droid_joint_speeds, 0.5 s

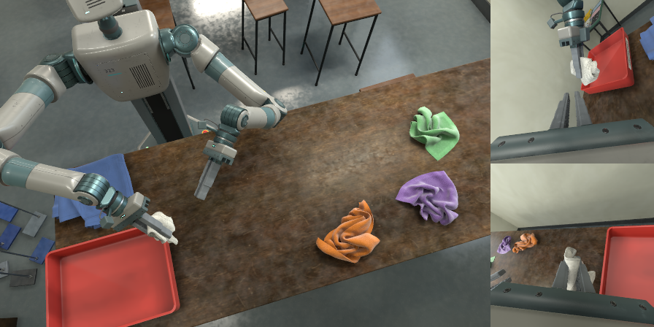R joints 111 24 -104 89 -87 44 71, 768 22 261, 49 49 -72, 11 -86 -50, 14. L joints 54 39 -21 120 -116 71 145, 690 162 319, 70 -63 -33, -63 -35 -69, 13. Torso joints 712. Base. Camera 1030 245 1238, -40 8 -91, 27 96 -4

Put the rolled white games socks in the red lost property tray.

[0.13, -0.01, -0.13, 0.12, -0.21, 0.14, -0.35, 0.93, 0.00, 0.00, 0.00, 0.00, 0.00, 0.00, 0.00, 0.90, 0.000, 0.000, 0.000, 0.000]
